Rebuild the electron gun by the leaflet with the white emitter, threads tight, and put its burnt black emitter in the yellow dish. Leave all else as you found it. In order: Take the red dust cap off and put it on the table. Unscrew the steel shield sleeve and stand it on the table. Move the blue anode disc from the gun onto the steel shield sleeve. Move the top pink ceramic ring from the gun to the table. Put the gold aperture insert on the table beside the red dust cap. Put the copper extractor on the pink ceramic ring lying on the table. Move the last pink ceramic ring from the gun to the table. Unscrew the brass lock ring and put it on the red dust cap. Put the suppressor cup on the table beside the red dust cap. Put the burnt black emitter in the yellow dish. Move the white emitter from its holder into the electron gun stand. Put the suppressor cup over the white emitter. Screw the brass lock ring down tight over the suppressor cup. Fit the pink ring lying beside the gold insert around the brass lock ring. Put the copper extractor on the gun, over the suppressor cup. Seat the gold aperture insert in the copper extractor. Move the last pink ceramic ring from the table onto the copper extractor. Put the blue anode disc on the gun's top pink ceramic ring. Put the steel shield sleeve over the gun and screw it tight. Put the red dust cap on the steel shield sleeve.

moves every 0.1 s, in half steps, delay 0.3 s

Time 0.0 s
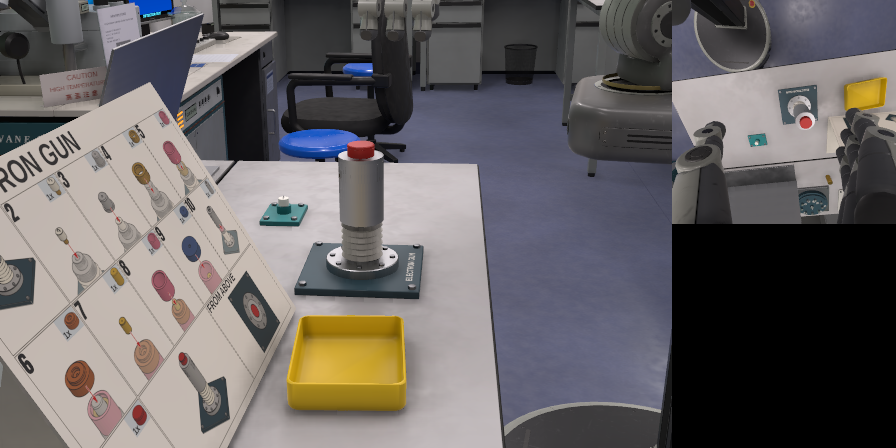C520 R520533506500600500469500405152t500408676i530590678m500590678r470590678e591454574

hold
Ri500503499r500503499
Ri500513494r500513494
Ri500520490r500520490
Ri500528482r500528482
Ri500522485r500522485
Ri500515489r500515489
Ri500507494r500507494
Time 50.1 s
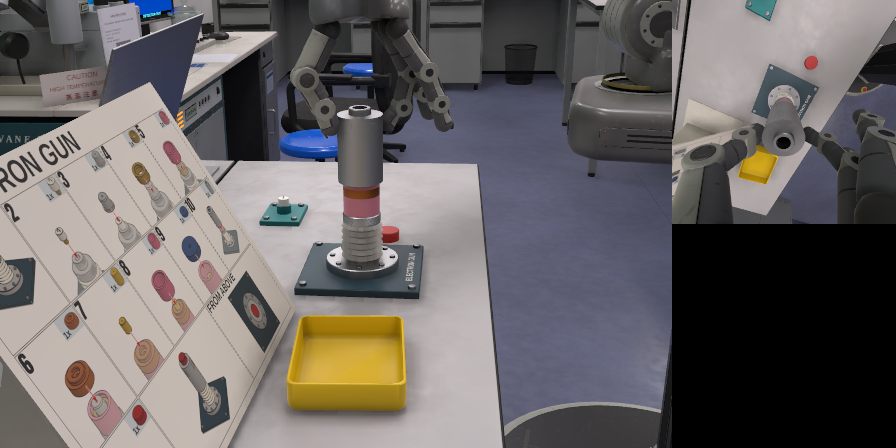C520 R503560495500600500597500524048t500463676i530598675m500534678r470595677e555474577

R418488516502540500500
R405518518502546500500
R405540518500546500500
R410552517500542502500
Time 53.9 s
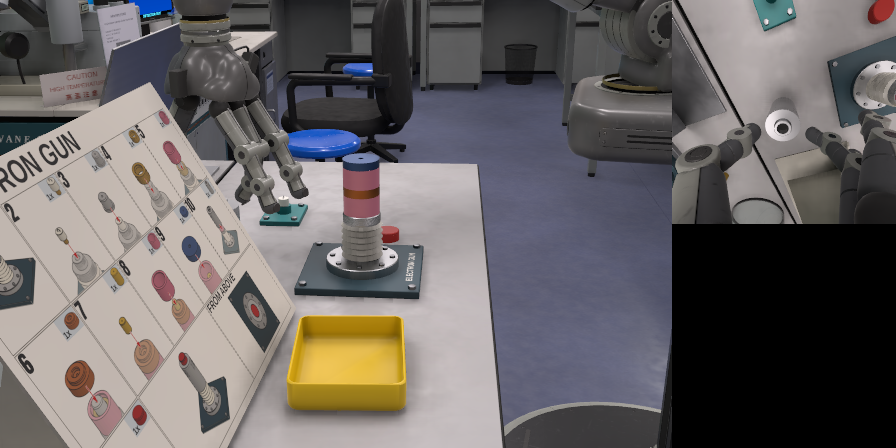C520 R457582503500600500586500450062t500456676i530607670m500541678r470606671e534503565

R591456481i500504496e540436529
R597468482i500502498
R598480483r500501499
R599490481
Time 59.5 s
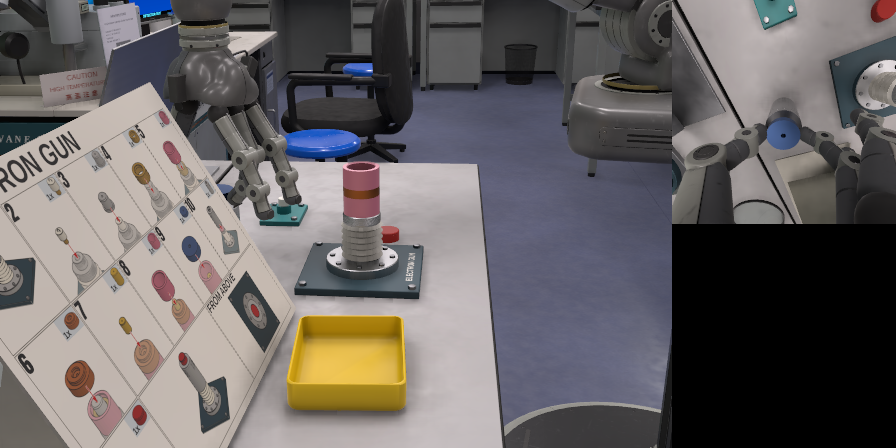C520 R457585503500600500586500450040t500466675i530595676m500530678r470595677e534505564

Rt500499500m500501500
R500498500t500498500m500502500
R500484500t500497500m500503500
R504466501t500496500m500504500
R516446499t500495500i500514492m500506500r500515492
R534436494i500517491r500517491
R561440488i500517490r500517490e528444523
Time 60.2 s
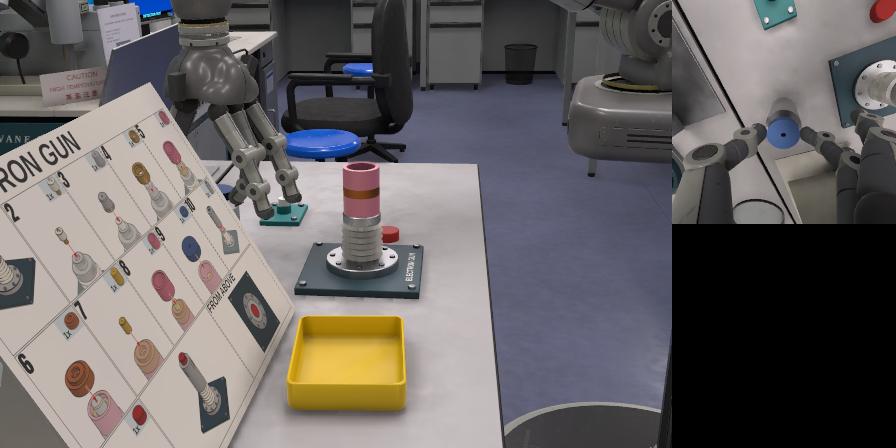C520 R457584503500600500587500450045t500464676i530595676m500532678r470595677e534504564

R584452484i500515490r500514490
R597462482i500513490m500501500r500511492
R601472481i500510492r500510491
R603482480i500506495r500507494
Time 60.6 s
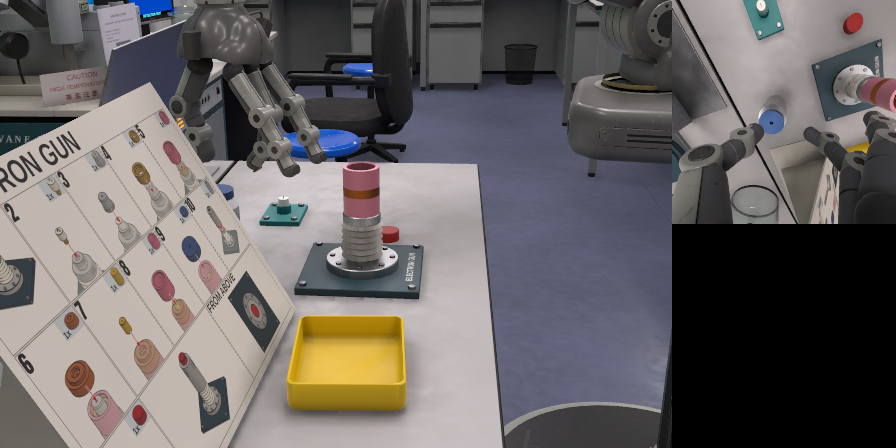C520 R465572502500600500586500450054t500460676i530610668m500538678r470610668e539495567

R603492482
R592508484
R578526485
R544542492
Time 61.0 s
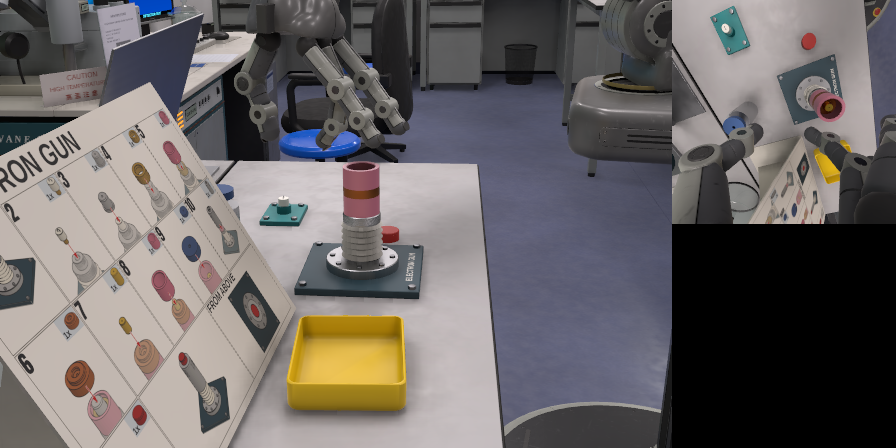C520 R487565498499600500586501450055t500460676i530623658m500538678r470622659e549480573

R515548497
R500540500
R500530500e485514505
R502514500
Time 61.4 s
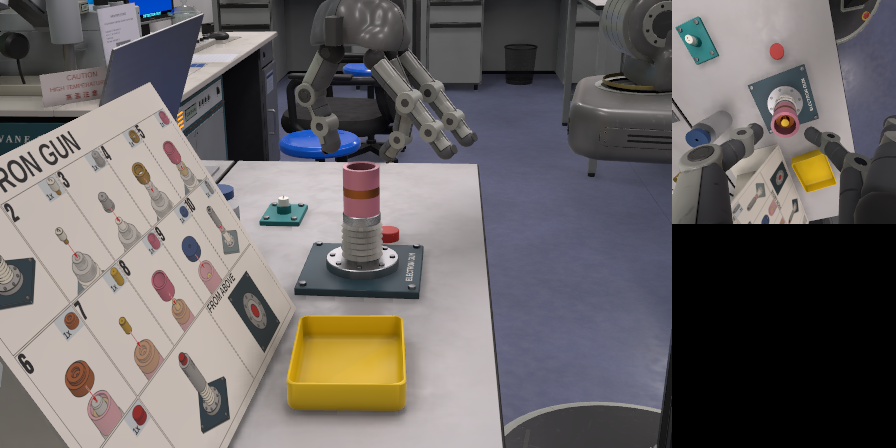C520 R503570495499600500586501450055t500460676i530625657m500538678r470625657e555475575

R500504502
hold
hold
Rt500505500m500495500
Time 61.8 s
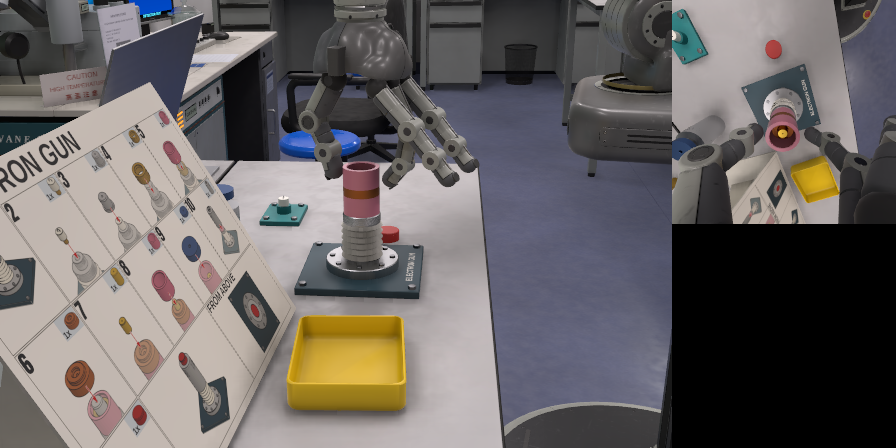C520 R503577494500600500586500450055t500460676i530625657m500538678r470625657e552477575

hold
Rm500495500
Rt500505500m500495500
Rt500505500m500495500
Rt500505500m500495500
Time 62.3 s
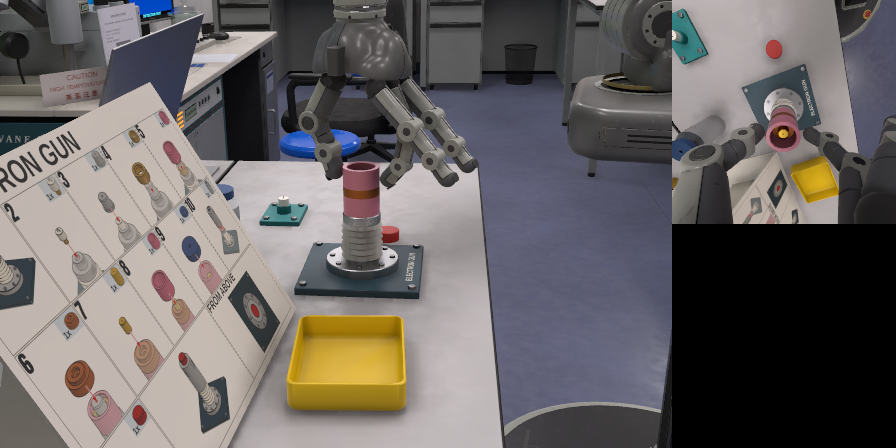C520 R503577495500600500586500450050t500462676i530625657m500535678r470625657e552477575

Rt500501500m500498500
R500500500t500503499i500497502m500494498r500497503
Rt500505498i500493506m500490497r500493506
Ri500493506m500491497r500493506
R500492500t500506499i500492506m500491498r500492506
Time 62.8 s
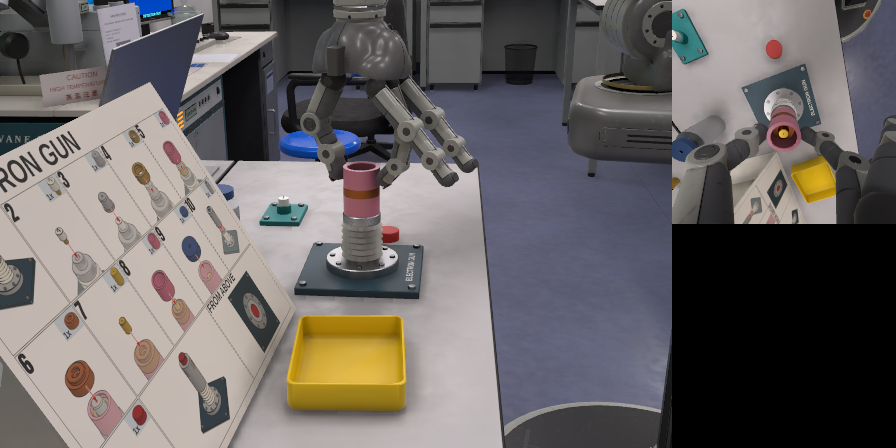C520 R503577495500600500586500450042t500466676i530625657m500532679r470625657e552477575

R500480500i500492506r500492506
R503464492i500492506r500492506
R507450481i500492505r500492505
R514464456i500492505r500492505
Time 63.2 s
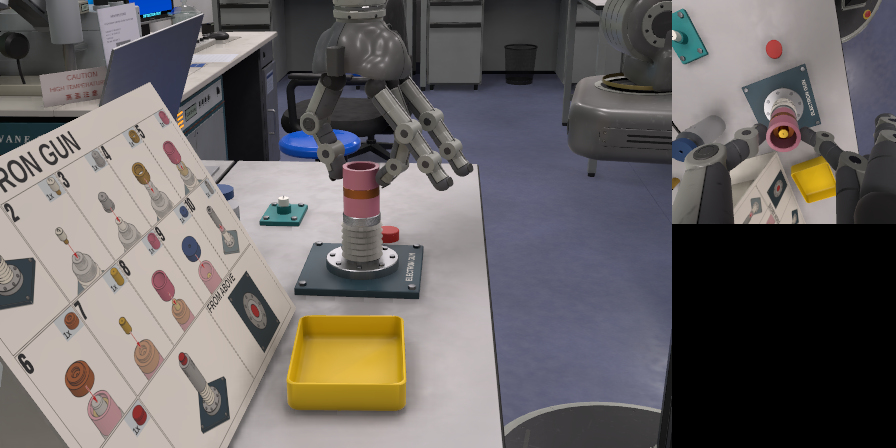C520 R503577494500600500587500450040t500466676i530617663m500530678r470617663e552477575

R521506429i500492505r500493505
R525546417i500492505r500492505
R524564419r500495503
R523574429r500501499
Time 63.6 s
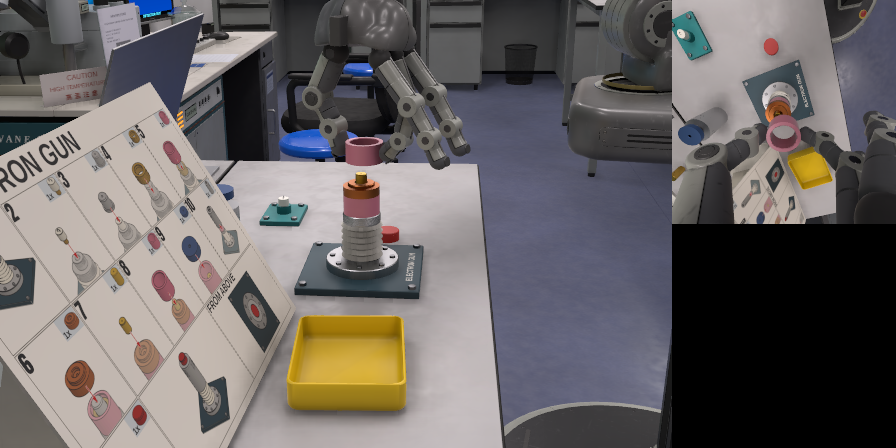C520 R505568489500600500587500450040t500467676i530607670m500530678r470607670e554476572

R521582437i500499500r500501499
R515586448
R511584463i500499500r500498501
R508574479i500497501r500497501e479540480
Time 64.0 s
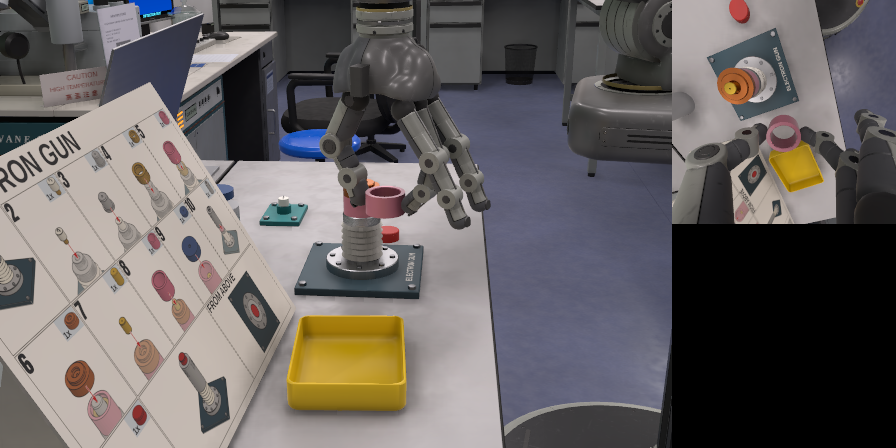C520 R510581472500600501586500450040t500467676i530600675m500530678r470601674e549485558

R504554490
R500532498i500497501r500497501
Ri500498501r500496502
hold
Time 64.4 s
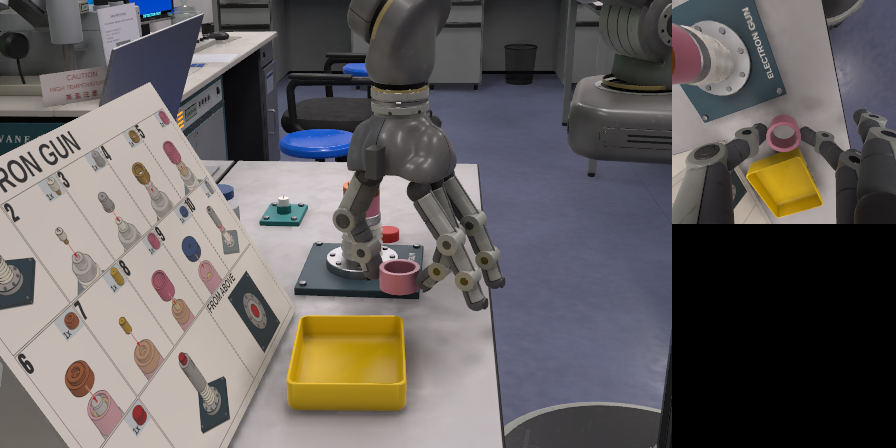C520 R513599463500600501586500450040t500467676i530598675m500530678r470601674e545495549

hold
hold
R500508500
R500514500
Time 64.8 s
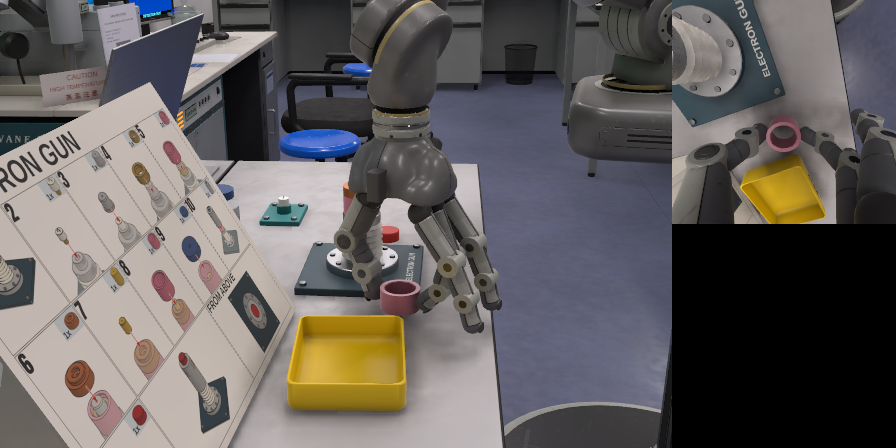C520 R513603463500600500586500450040t500467676i530595676m500530678r470597676e544497549

R500514500
R502510500
R502506502
hold
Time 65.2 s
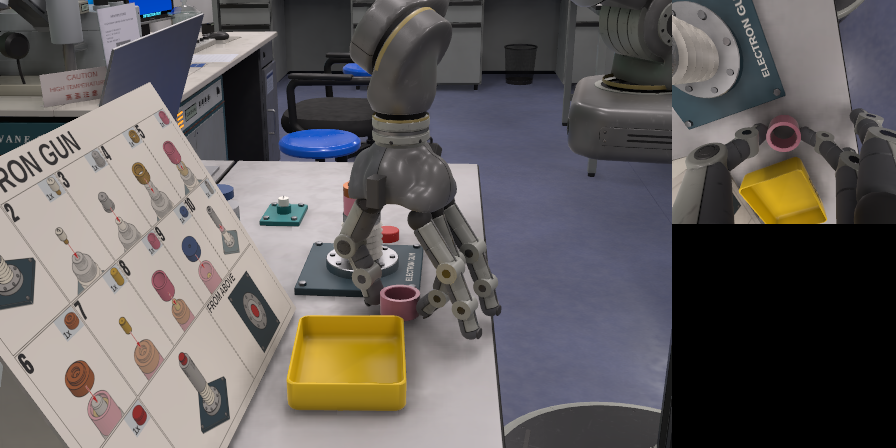C520 R513605463500600500586500450040t500467676i530595676m500530678r470596676e543498549

hold
Rt500503499m500495499
Rt500500499m500499500
Rt500498500m500501500
R500498500t500497500m500503500
R500486500t500496500m500504500
R500470500t500495500i500509496m500505500r500508496
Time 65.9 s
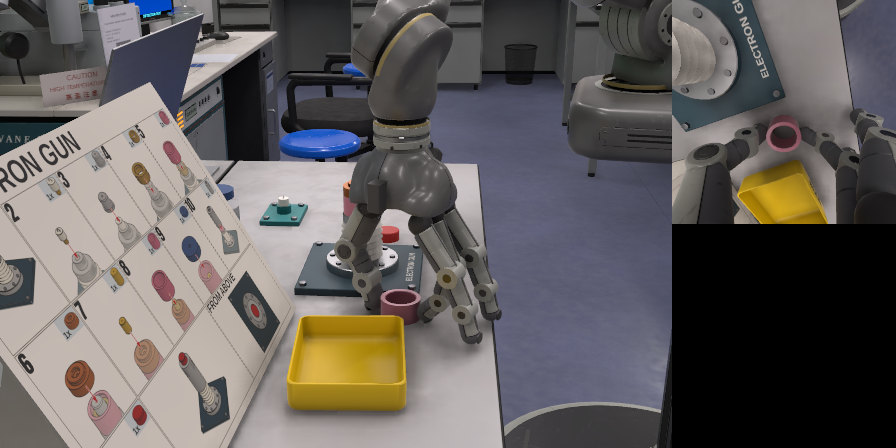C520 R513606463500600500587500450042t500466676i530595676m500531678r470596676e543498549

R500452502i500517491r500517490
R499438506500498500500i500522486r500517490
R494426523500494500500t500499500i500519487r500516489
R489420541500490500500i500513490r500514489
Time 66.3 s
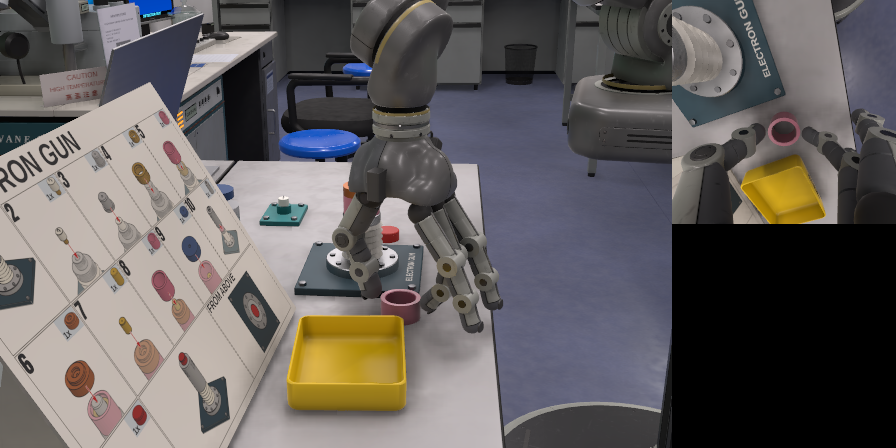C520 R513602463500600500587500450051t500462676i530599675m500536678r470599675e544497549

R482424556500488500500i500508493r500511491
R481430564500486498500
R479440571502484498500i500505496e512466559
R476448577502482498500i500505496r500502499
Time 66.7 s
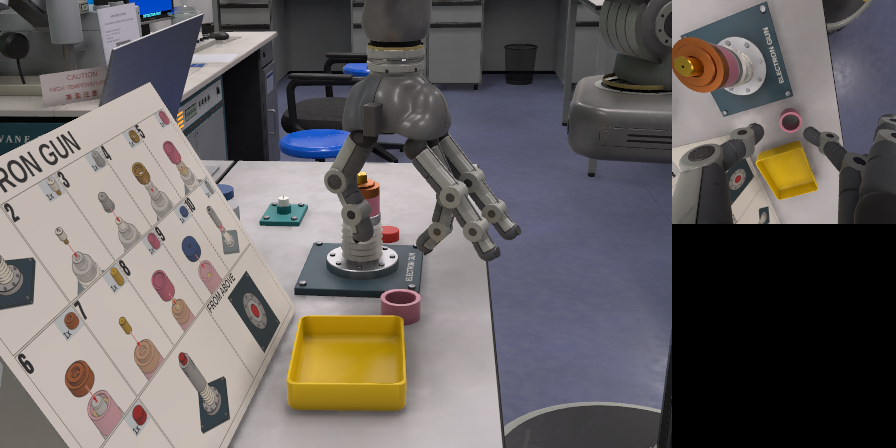C520 R511586469499600499589500455053t500461676i530622660m500537678r470619661e547488555

R476460579502482498500
R477474573500482500500
R485504550500488500500
R492528525
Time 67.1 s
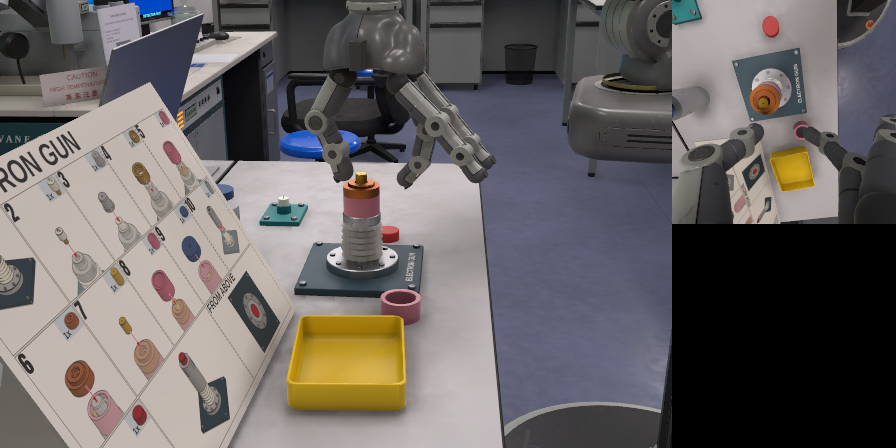C520 R506573485500600500594500467053t500461676i530623659m500537678r470625657e551479568

R497534508502498498500
R500526502
R502514502
R500504500
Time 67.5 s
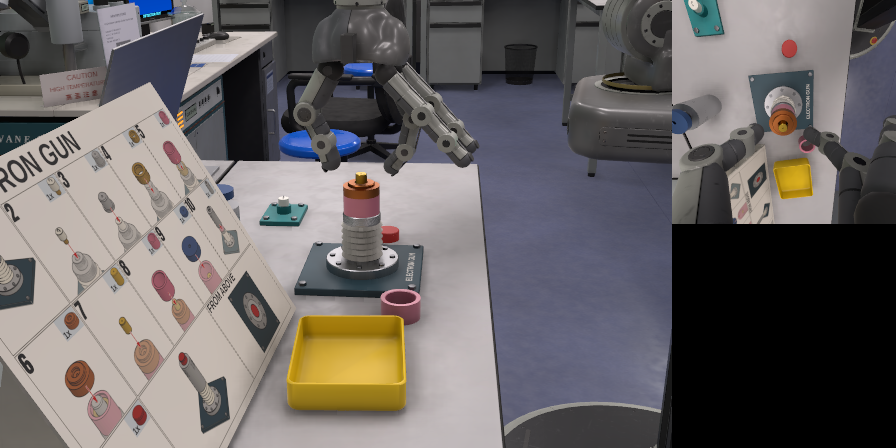C520 R503575494500600500597500474053t500461676i530625657m500537678r470625657e552477576

hold
hold
Rt500504500m500496500
Rt500505500m500495500
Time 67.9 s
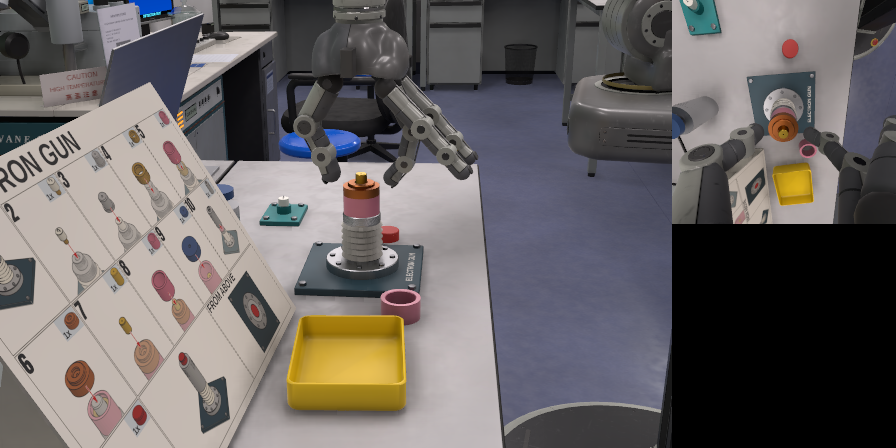C520 R503577494500600500597500474053t500461676i530625657m500537678r470625657e551478576

Rm500495500
Rt500505500m500495500
Rt500505500m500495500
Rt500505500m500495500
Rt500505500m500495500
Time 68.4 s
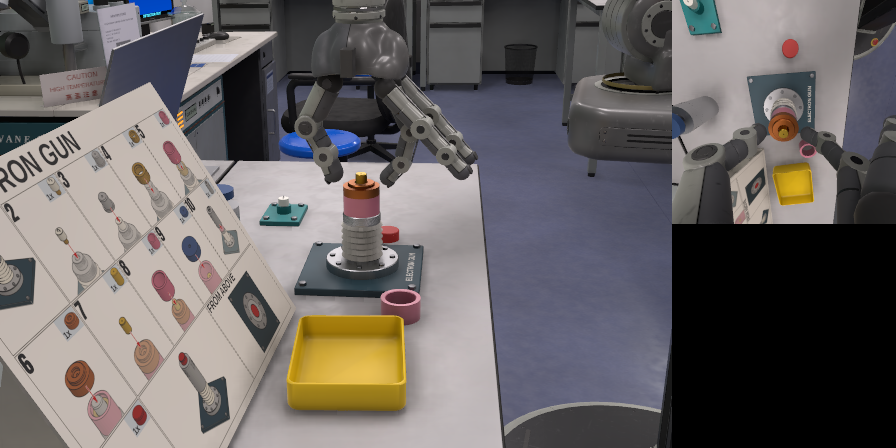C520 R503577494500600500597500474044t500465676i530625657m500532678r470625657e551478576

Rt500504500m500495500
Rt500504500m500495500
Rt500504500m500495500
Rt500504500m500495500
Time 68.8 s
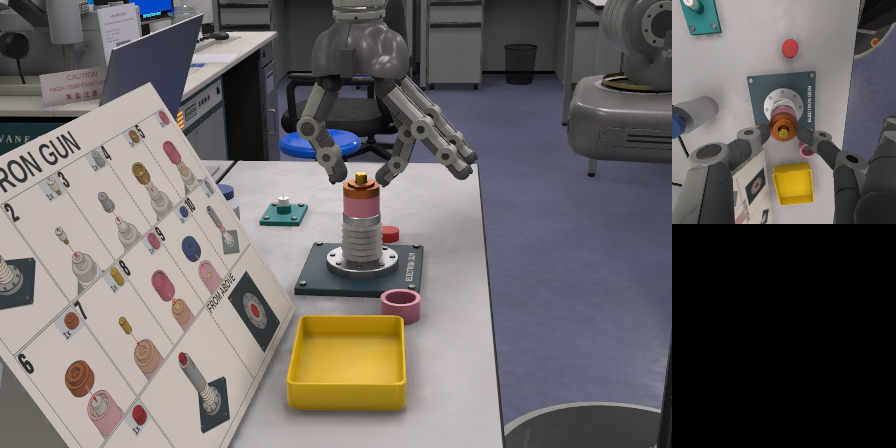C520 R503577494500600500597500474033t500470676i530625657m500527678r470625657e551478576

Rt500504500m500499500
Rt500504500
Rt500504500
Rt500504500
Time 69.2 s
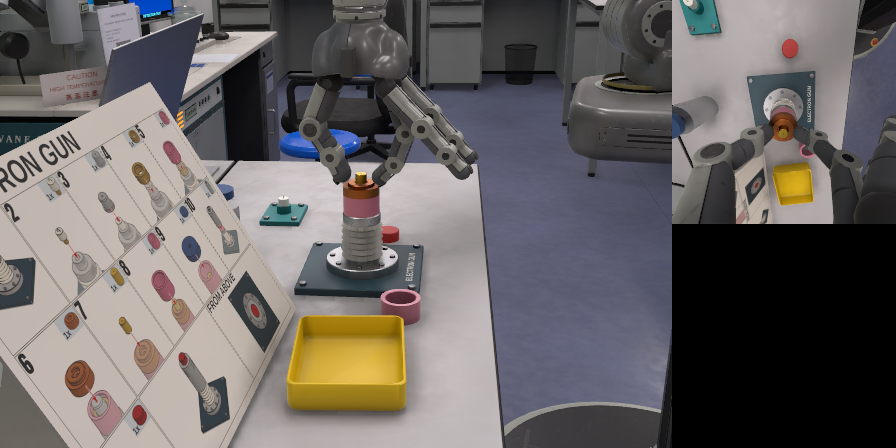C520 R503577494500600500597500474025t500474676i530625657m500522679r470625657e551478576

Rt500504500
Rt500504500
Rt500504500
Rt500501500m500498499
Rt500503499i500498501m500493498r500498501
Rt500505498i500494505m500490497r500494505
Ri500493506m500491497r500493506
Ri500492506m500493498r500492506
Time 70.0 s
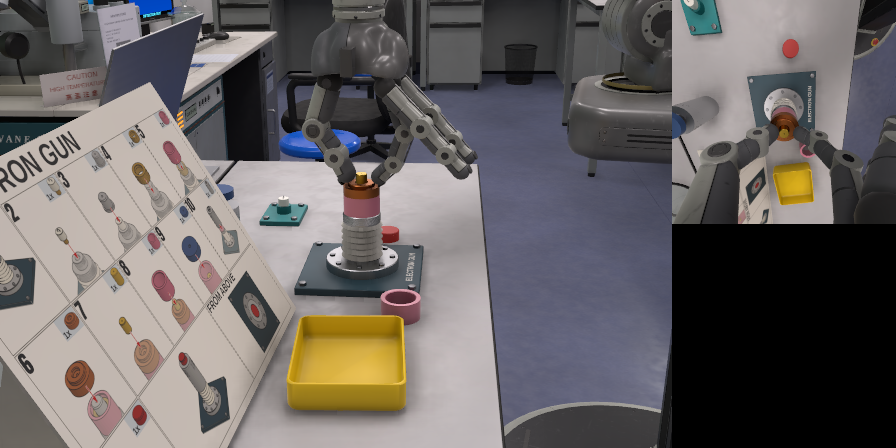C520 R503577495500600500597500474018t500481676i530625657m500523678r470625657e551478576

R500500502t500503499i500492506r500492506
R500496502i500492506r500492506
R500486500t500503499i500492505r500492505
R499476504i500492505m500494498r500492505
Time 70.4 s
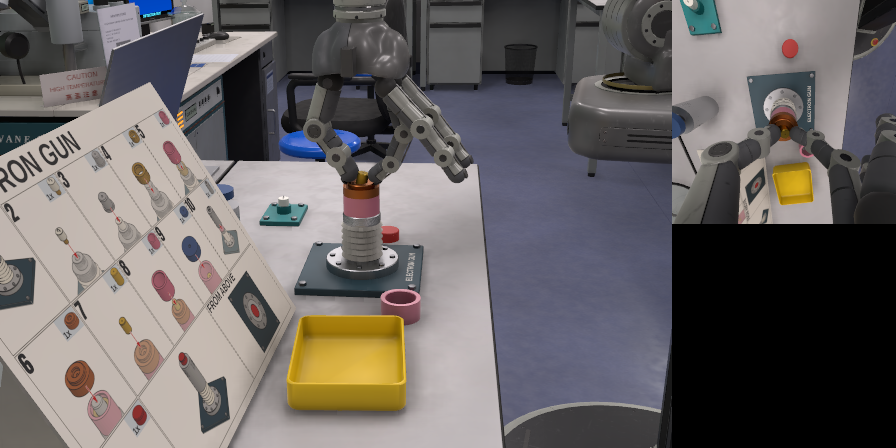C520 R503577494500600500597500474011t500483675i530618663m500518677r470618663e551478576

R503476527t500504499i500492505r500492505
R508486556i500492505r500492505
R510508581i500492504r500492505
R512530592m500494498r500494503
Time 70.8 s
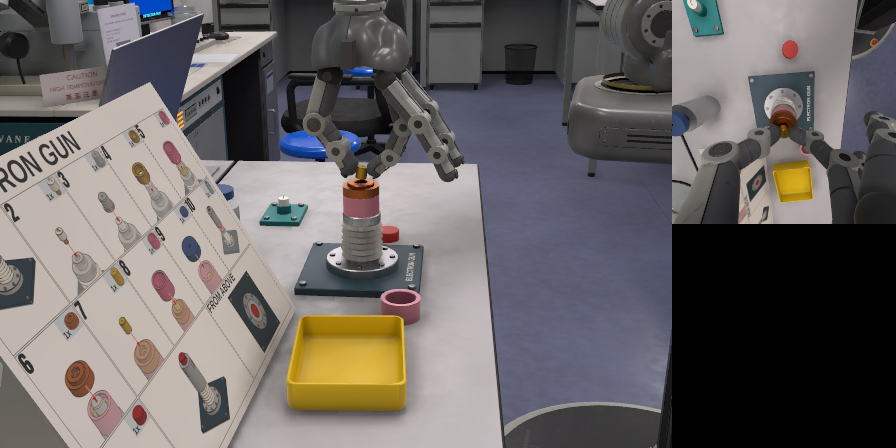C520 R503574495500600500597500474010t500483675i530607670m500517677r470608670e552477576

R513548590r500497501
R511556587i500496501e511496553
R512564581r500498501e504502547
R511570575e499506538
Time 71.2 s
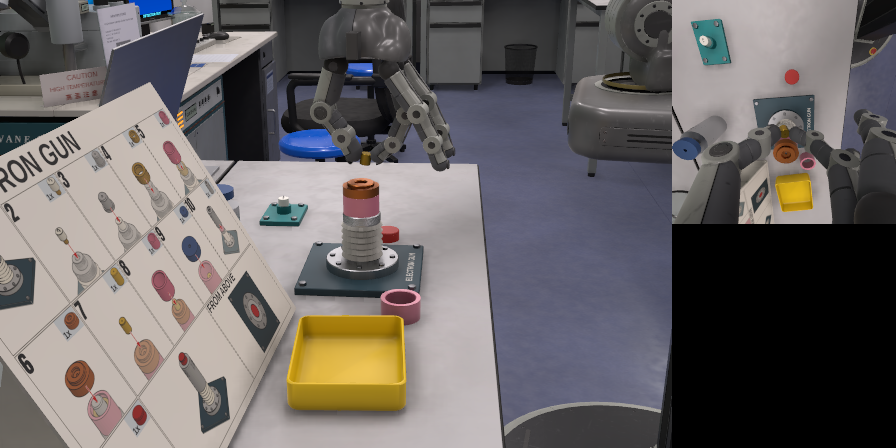C520 R505576511500600500597500474009t500484675i530598675m500517677r470599675e558471587

R508572560e491512529
R506568546e482516519
R503556527
R502540511
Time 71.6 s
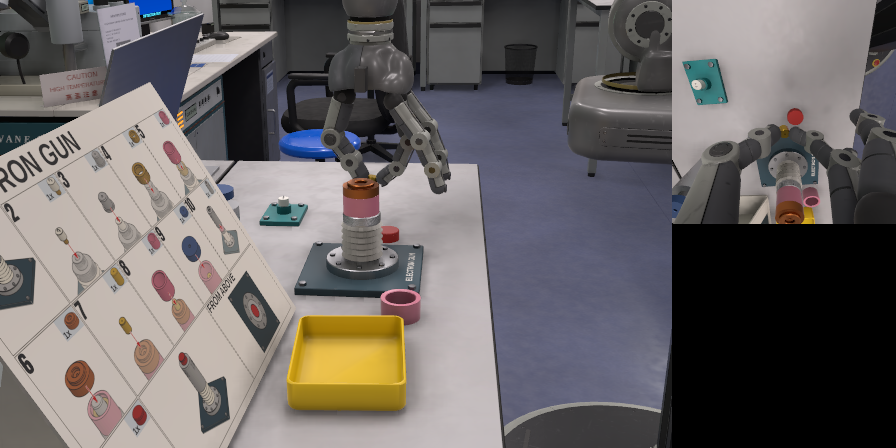C520 R508590529500600500597500474009t500484675i530594676m500517677r470597676e559471597

R502520502
hold
hold
hold
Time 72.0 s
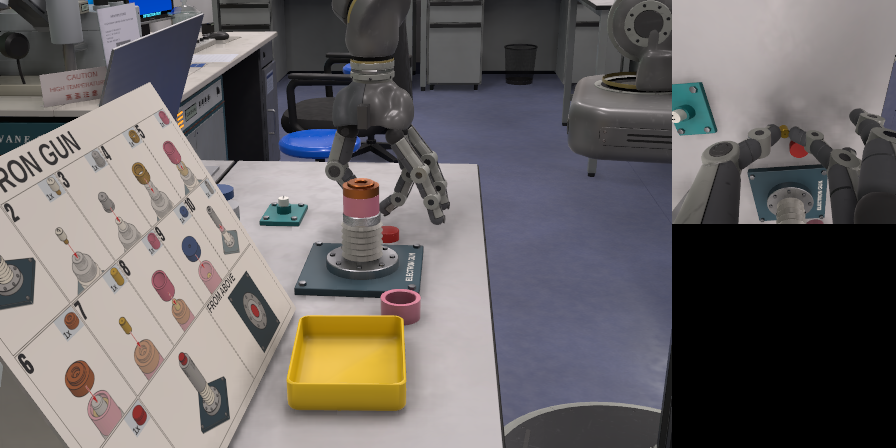C520 R508603536500600500597500474009t500484675i530594676m500517677r470596676e555475600

R498506500
R500510500
R500512500
R500510500
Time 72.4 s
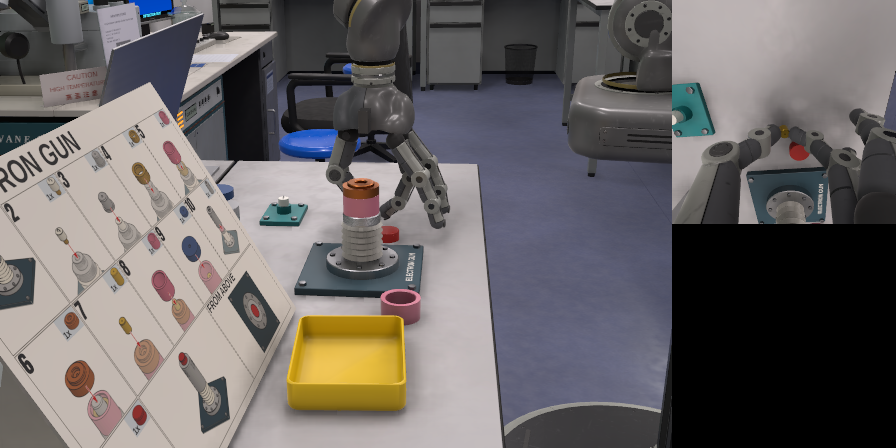C520 R509603536500600500597500474009t500484675i530594676m500517677r470596676e555475599

hold
hold
hold
Rt500502499m500497499
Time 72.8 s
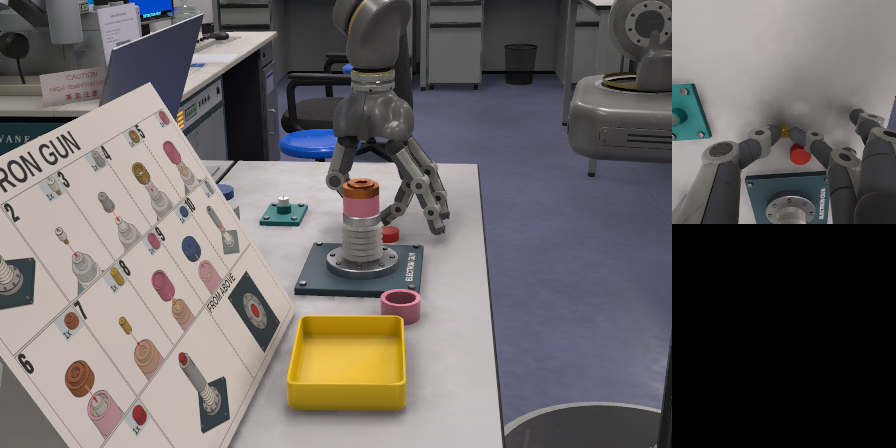C520 R508606536500600500597500474009t500484675i530594676m500517677r470596676e553476599

R500500502500502500500t500499500m500499500
Rt500498500m500502500
R500496500500500500500t500497500m500503500
R500484500t500496500m500504500
R500466498t500490500i500509496m500508500r500508496
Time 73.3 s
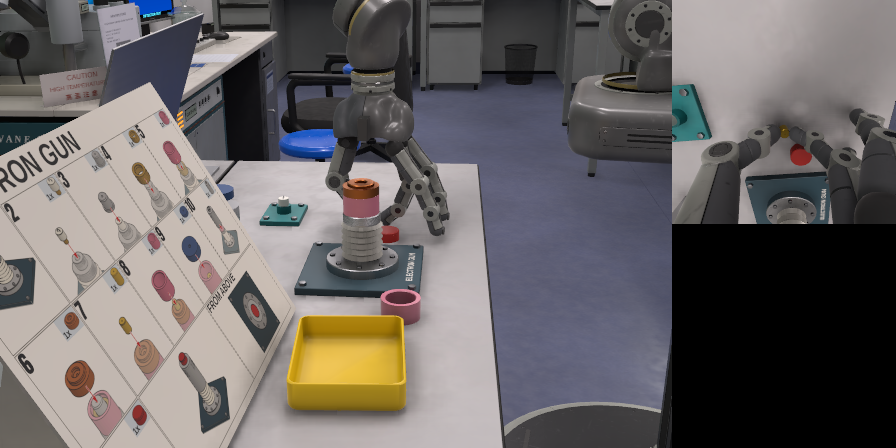C520 R508606536500600500596500473011t500483675i530594676m500517677r470596676e553476599

R498444487t500482501i500519490m500517501r500517490
R497426473t500481501i500518490m500517501r500521487
R495422450i500516490r500519487
R492428432i500513491r500513490
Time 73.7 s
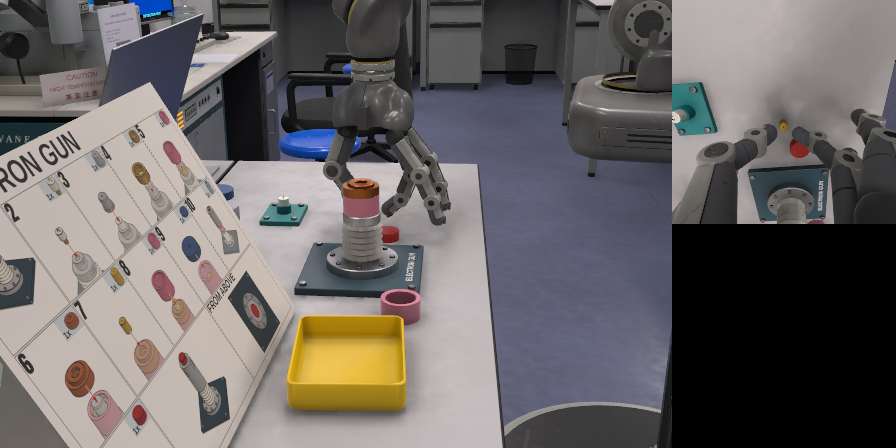C520 R508601535500600500596500474023t500477675i530598674m500523677r470599675e556474599

R490438419t500496500i500511492r500508493
R489444413
R488452408i500503497
R488460407
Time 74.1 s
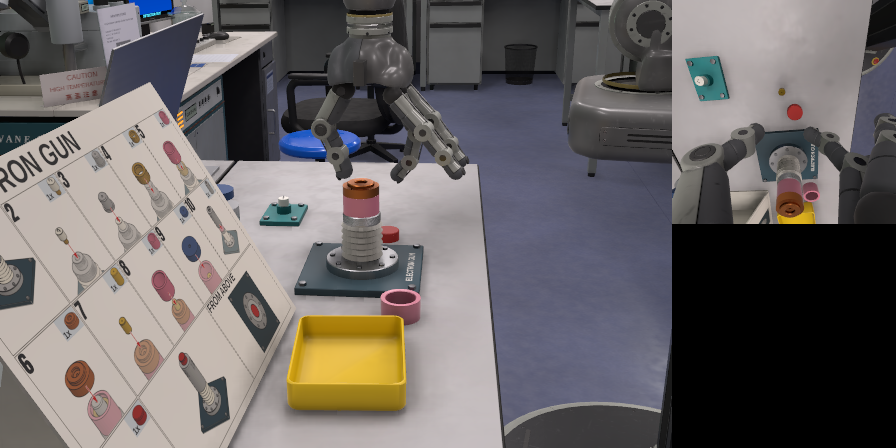C520 R507584523500600500596500474053t500461676i530620661m500538678r470621660e560470595

R487478412i500502498
R489496423i500504497
R494520454
R498538486i500502498e481520495
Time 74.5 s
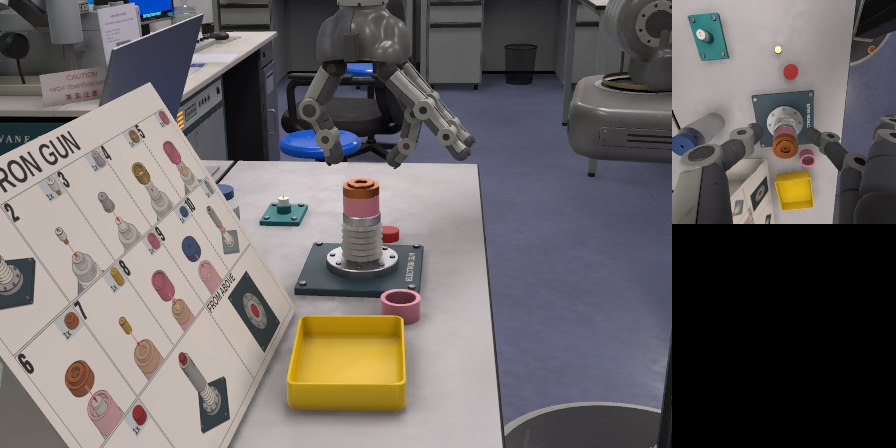C520 R504574503500600500596500474055t500460676i530622660m500538678r470624657e556473583

R500540502r500501500
R500528502
R502514500
R502504500
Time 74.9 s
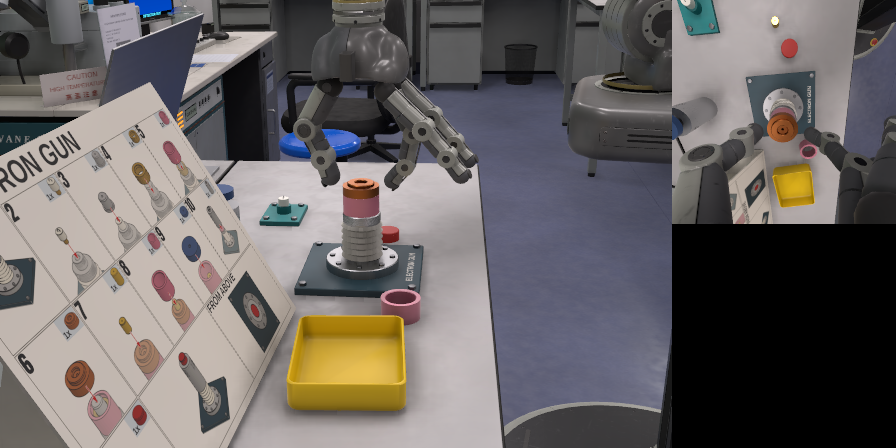C520 R503579495501600501596500474055t500460676i530625657m500538678r470624657e550479575

Rr500501499
hold
Rt500504500m500496500
Rt500505500m500495500
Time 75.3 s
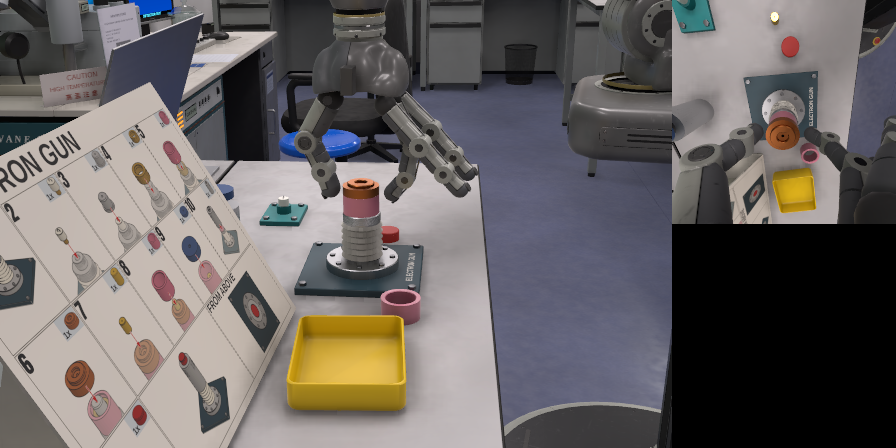C520 R503582495500600500596500474055t500460676i530625657m500538678r470623658e549480575

Rt500505500m500495500
Rt500505500m500495500
Rt500505500m500495500
Rt500505500m500495500
Rt500499500m500499500
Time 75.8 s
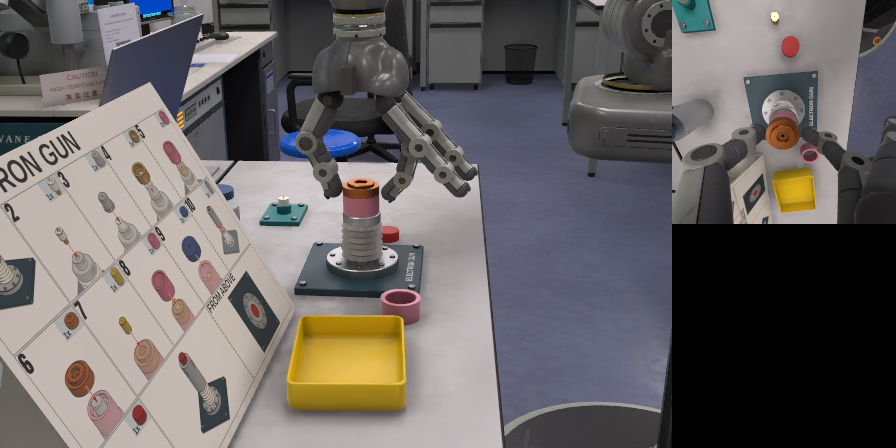C520 R503582495500600500596500474047t500463676i530625657m500534678r470623658e549480576

Rt500503499i500499501m500496499r500501499
Rt500506498i500494505m500491497r500497502
Rt500508498i500493506m500490497r500493506
R500498500t500508498i500493506m500490497r500491507
R500490500i500492506r500493505
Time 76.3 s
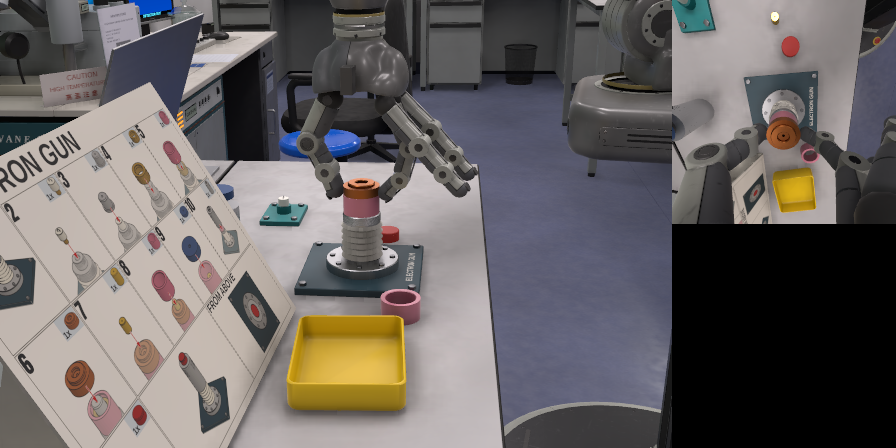C520 R503582495500600500596500474042t500465676i530625657m500531678r470623659e549480576

R500478498i500492506r500494504
R504464490i500492506r500493504
R508458477i500492505r500493505
R517478450i500492505r500492504
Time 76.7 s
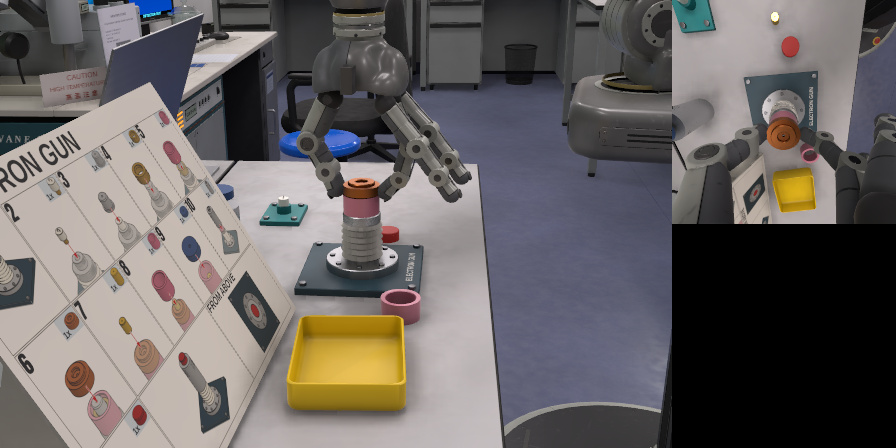C520 R503582494500600500596500474039t500467676i530617664m500530678r470613667e549480576

R523506425
R525530415i500493504r500499500
R524542419r500496502
R523550427r500494503
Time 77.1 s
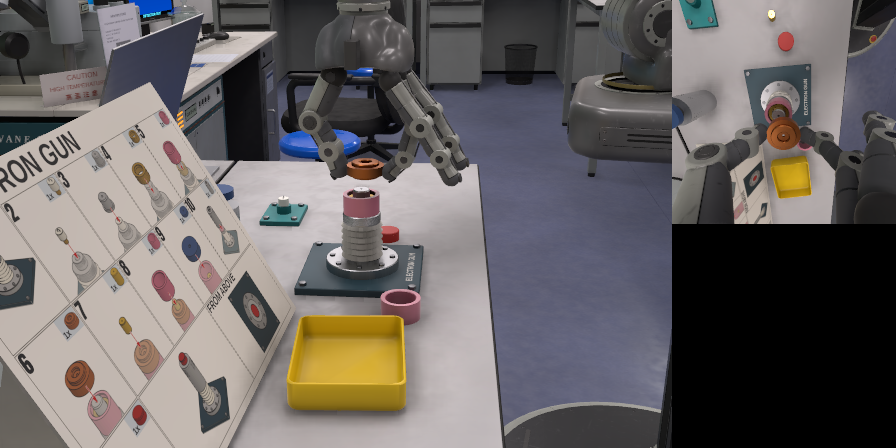C520 R505575489500600500596500474039t500467676i530606671m500530678r470605672e551479572

R521558437
R517564452i500498501
R509562469
R505550485
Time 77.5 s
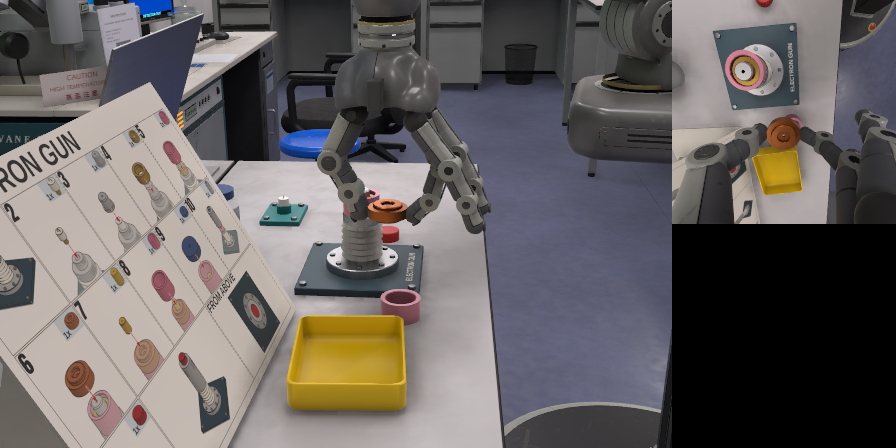C520 R510584471501600501596500474039t500467676i530600674m500530678r470599674e547487558

R501534494e488520498
R500516502
hold
R502498500
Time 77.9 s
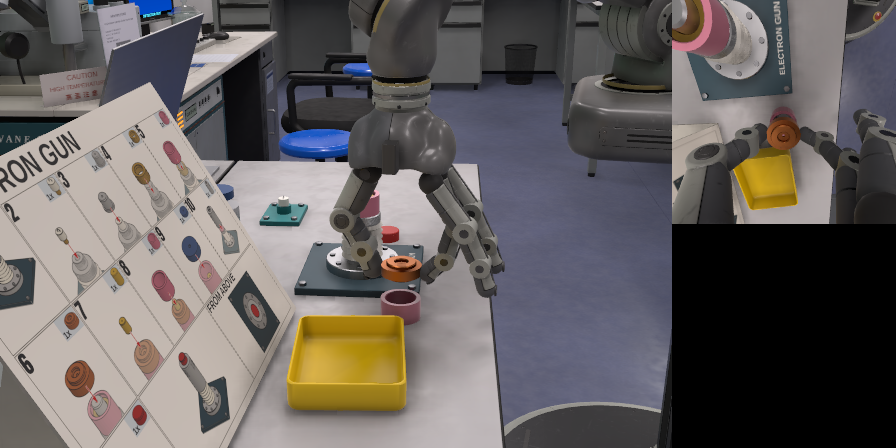C520 R513597463500600501596500474039t500467676i530599675m500530678r470596676e545495550

hold
R500500500
R500502500
R500504500
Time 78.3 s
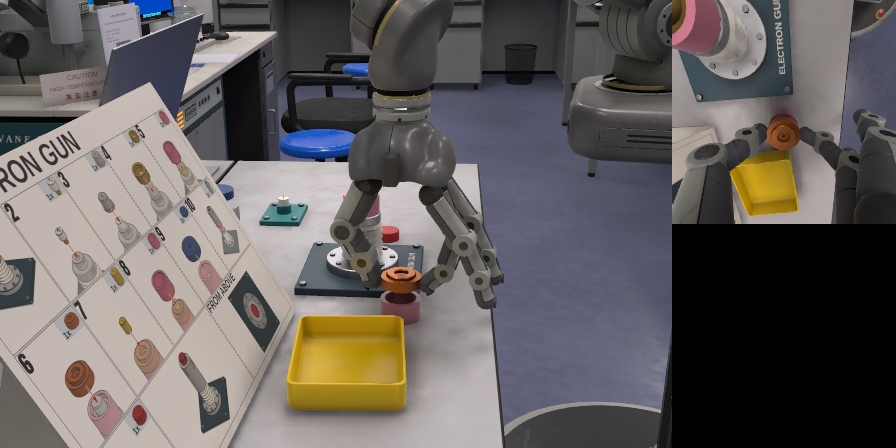C520 R513599463500600500596500474039t500467676i530599675m500530678r470596676e544496550

R500508500
R500512500
R500514500
R500512500
